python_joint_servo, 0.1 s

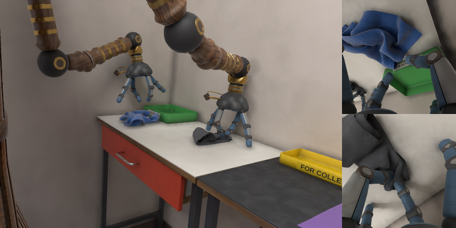R joints 3 40 -30 49 20 -89 22, 763 -113 816, -8 0 -100, 99 -5 -8, 1, tips 0 -26 175, 117 0 176, 0 -5 174, -118 0 176. L joints -5 5 20 108 11 -106 -90, 597 304 906, 17 -17 -97, -18 96 -20, 47, tips 0 33 179, 146 0 158, 0 -33 179, -145 0 159. Torso joints 521. Base. Camera -59 -829 1096, 58 79 -19, 81 -58 8
right.servo_j([0.050, 0.692, -0.521, 0.850, 0.355, -1.554, 0.387])
right.gripper.move(0.001)
right.move_thumb(0.000, -0.026, 0.175)
right.move_index(0.117, 0.000, 0.176)
right.move_middle(0.000, -0.005, 0.174)
right.move_ring(-0.118, 0.000, 0.176)
left.servo_j([-0.094, 0.095, 0.350, 1.889, 0.184, -1.843, -1.571])
left.gripper.move(0.047)
left.move_thumb(0.000, 0.033, 0.179)
left.move_index(0.146, 0.000, 0.158)
left.move_middle(0.000, -0.033, 0.179)
left.move_ring(-0.145, 0.000, 0.159)
torso.move(0.521)
base.move(0.000, 0.000, 0.000)

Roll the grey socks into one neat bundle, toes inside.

right.servo_j([0.053, 0.686, -0.523, 0.852, 0.351, -1.544, 0.387])
right.gripper.move(0.000)
right.move_thumb(0.000, -0.011, 0.168)
right.move_index(0.116, 0.000, 0.176)
right.move_middle(0.000, -0.027, 0.156)
right.move_ring(-0.116, 0.000, 0.177)
left.servo_j([-0.094, 0.096, 0.350, 1.888, 0.183, -1.844, -1.571])
left.gripper.move(0.046)
left.move_index(0.146, 0.000, 0.157)
left.move_ring(-0.146, 0.000, 0.158)
